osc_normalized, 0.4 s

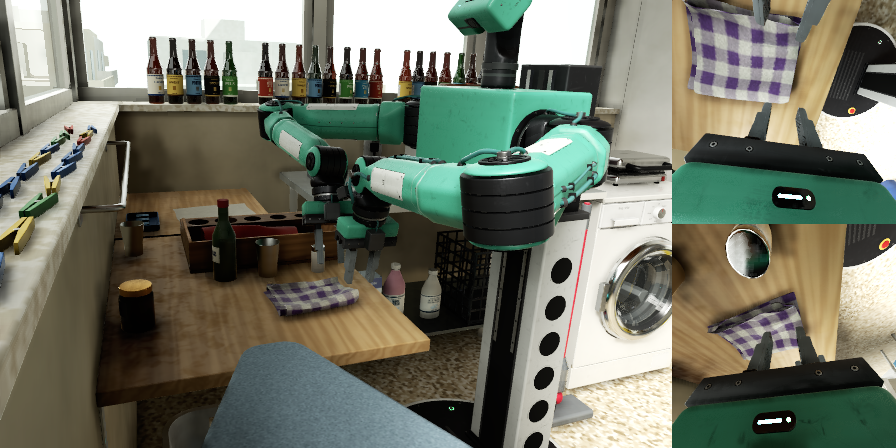R 416 -37 67, 8 37 -92, -98 19 -1, 34. L 398 68 64, 5 -14 -99, -100 1 -5, 36. Camera 828 925 450, -38 -88 -28, -92 39 3

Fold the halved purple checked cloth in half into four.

[-0.082, 0.020, -0.090, 0.026, -0.084, 0.179, 0.39, 0.006, -0.084, -0.091, 0.001, -0.017, -0.060, 0.35]
